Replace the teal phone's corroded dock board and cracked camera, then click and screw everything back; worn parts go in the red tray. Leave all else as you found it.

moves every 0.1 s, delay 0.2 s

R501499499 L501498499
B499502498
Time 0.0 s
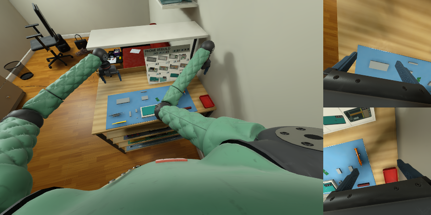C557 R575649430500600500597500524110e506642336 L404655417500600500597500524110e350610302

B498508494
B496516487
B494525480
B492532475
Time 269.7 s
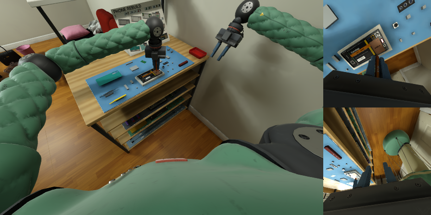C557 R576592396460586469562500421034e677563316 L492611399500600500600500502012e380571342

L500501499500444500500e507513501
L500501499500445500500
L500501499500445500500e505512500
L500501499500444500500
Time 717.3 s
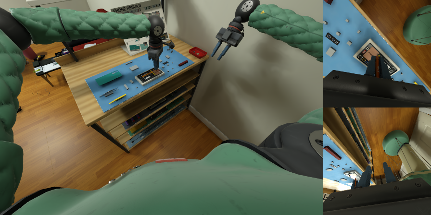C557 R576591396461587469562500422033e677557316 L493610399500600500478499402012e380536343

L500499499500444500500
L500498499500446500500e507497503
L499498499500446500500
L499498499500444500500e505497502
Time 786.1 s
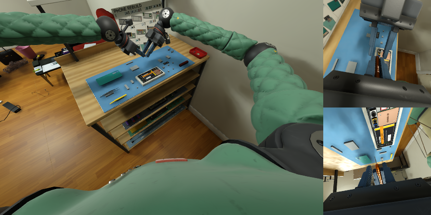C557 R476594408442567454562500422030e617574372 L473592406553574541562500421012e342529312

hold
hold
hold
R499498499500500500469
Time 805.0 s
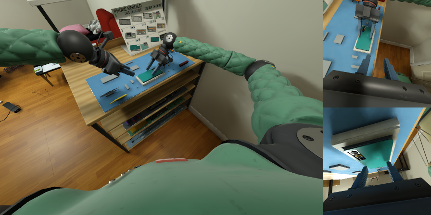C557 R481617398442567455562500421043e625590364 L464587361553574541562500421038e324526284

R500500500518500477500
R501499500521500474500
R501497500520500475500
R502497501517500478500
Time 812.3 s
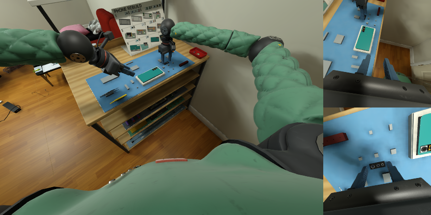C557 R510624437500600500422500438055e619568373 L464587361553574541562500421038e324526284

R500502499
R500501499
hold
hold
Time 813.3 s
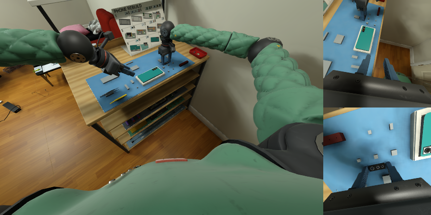C557 R509627437500600500422500438052e619569373 L464587361553574541562500421038e324526284

R500499499500500500497
hold
R500499499500500500497
hold
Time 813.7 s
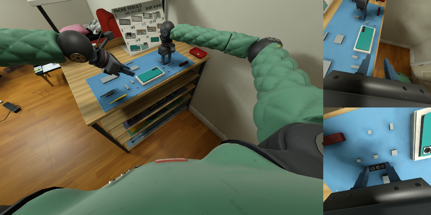C557 R509627437500600500422500438045e619569373 L464587361553574541562500421038e324526284

R500499499500500500497
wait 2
R501494499
R500487499
R500480499
R498477497
R494480491e492492505
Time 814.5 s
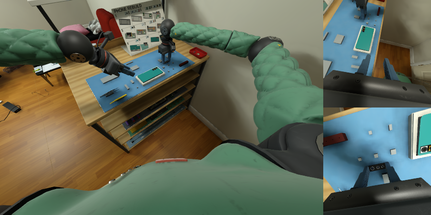C557 R509624437500600500422500438045e619568373 L464587361553574541562500421038e324526284

R488485484
R480491475
R474496468
R471498464500501500500
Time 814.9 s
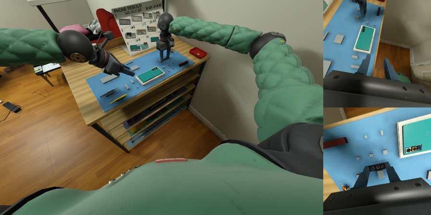C557 R506617432500600500422500438045e618564374 L464587361553574541562500421038e324526284

R472498464
R477498470500500500500
R483499477
R489502485
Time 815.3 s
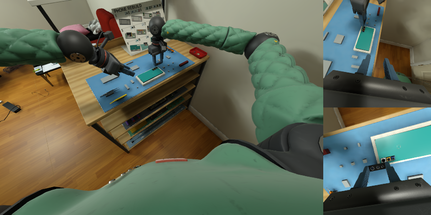C557 R494616418500600500421500439045e614565376 L465587361553574541562500421038e324526284

R494505491
R498506496
R500505498
hold
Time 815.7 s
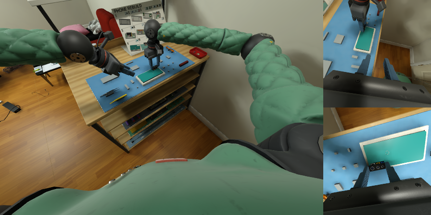C557 R489618412500600500421500438045e611567377 L465587361553574541562500421038e324526284

hold
hold
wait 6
R500501499
R500502499
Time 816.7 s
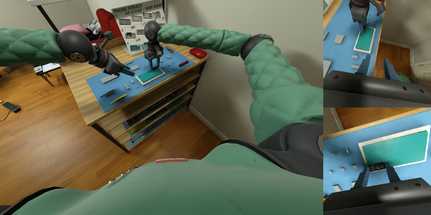C557 R489619412500600500421500438045e611567377 L465587361553574541562500421038e324526284

R501502499
R501502499
hold
R500500499
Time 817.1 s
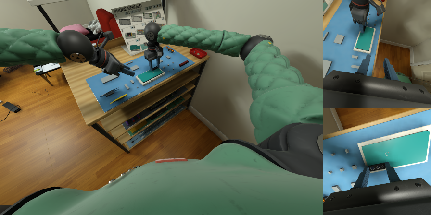C557 R489620412500600500421500438045e611568377 L465587361553574541562500421038e324526284

hold
hold
R500499499500500500510
hold
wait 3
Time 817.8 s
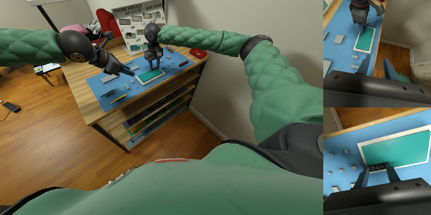C557 R489621412500600500421501438049e610568377 L464587361553574541562500421038e324526284

hold
R501494499
R501490499500500500460
R501489500500500500460
R501491500500500500460
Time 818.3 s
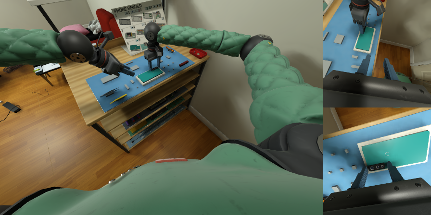C557 R489620412500600500421500438055e610568377 L465587361553574541562500421038e324526284

R500496500500500500460
R500501499500500500470
R501503499
R501503499
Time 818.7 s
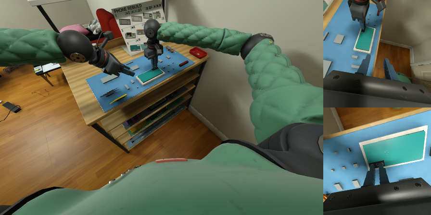C557 R489617412500600500421500438001e610567377 L465587361553574541562500421038e324526284

hold
hold
hold
R501500499
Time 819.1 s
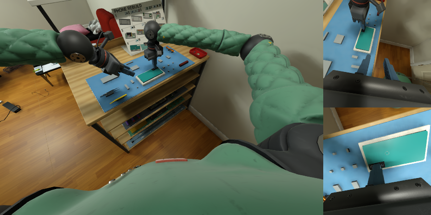C557 R489619412500600500421500438000e610567377 L465587361553574541562500421038e324526284

R501501499
R500502499
R500501499
hold
hold
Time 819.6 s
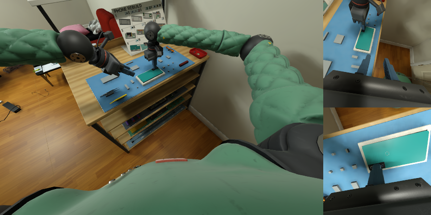C557 R489620412500600500421500438000e610568377 L465587361553574541562500421038e324526284

R501501499
R501503499
R501504499
R501505499
R501506500
R501507500
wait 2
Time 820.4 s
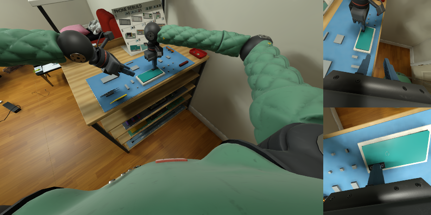C557 R489620413500600500421500438000e610568377 L464587361553574541562500421038e324526285

R501504499
R501502499e498499501
R501500499
R501499499
R501498499
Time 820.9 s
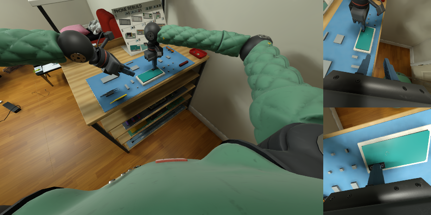C557 R489620413500600500421500438000e610568377 L464587361553574541562500421038e324527285

hold
hold
R501492499
R501484499
R505477498
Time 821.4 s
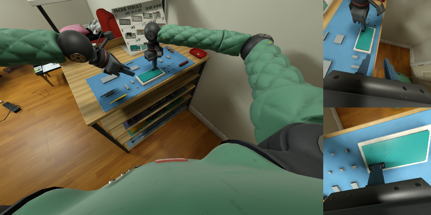C557 R489620412500600500421500438000e611567377 L465587361553574541562500421038e324526284

R512473495500500500540
R525471492500500500540
R535469489500500500540
R542468487500500500540
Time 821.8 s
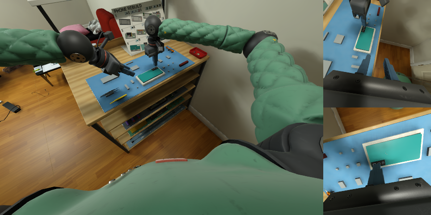C557 R492612411500600500421500438000e613564376 L465587361553574541562500421038e324526284

R542469486500500500540
R540470487500500500540
R533475488499499500540
R525480491499500500528
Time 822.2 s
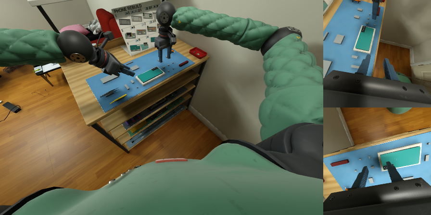C557 R508599407500600501421501438063e628558369 L464587361553574541562500421038e324526284

R517486494
R510491496
R506494497
hold
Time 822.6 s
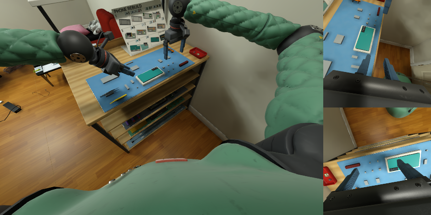C557 R519590403500600500421500438110e637555363 L464587361553574541562500421038e323526284

hold
hold
hold
hold
R499499499
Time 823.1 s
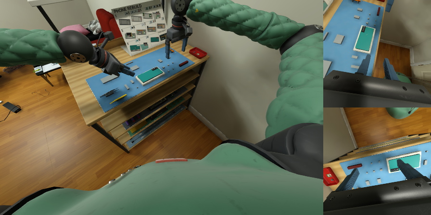C557 R521589403500600500421500438110e639554362 L464587361553574541562500421038e323526284

hold
hold
hold
hold
hold
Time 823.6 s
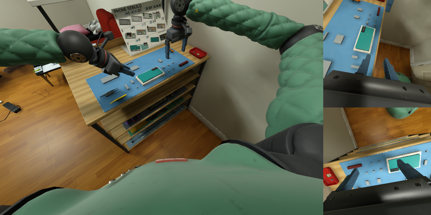C557 R521589403500600500421500438110e639554362 L464587361553574541562500421038e323526284

hold
hold
hold
hold
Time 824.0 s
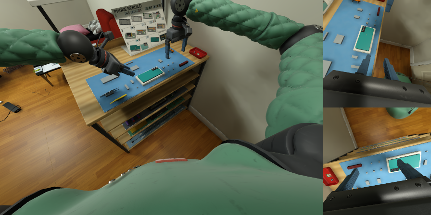C557 R521589403500600500421500438110e639554362 L464587361553574541562500421038e323526284

done
